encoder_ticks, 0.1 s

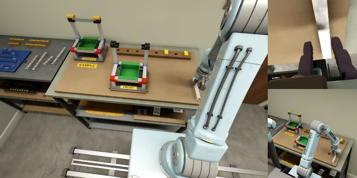R joints 2 29 -18 122 9 36 -45, 460 -122 82, 0 1 -100, 2 -100 -1, 29. Torso joints 534. Base. Camera 10 192 658, 54 6 -84, 10 -99 0
2076,2379,1838,3440,2148,2460,1537,29,534,0,0,2048

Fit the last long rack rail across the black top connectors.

2080,2384,1842,3442,2155,2449,1535,29,534,0,0,2048
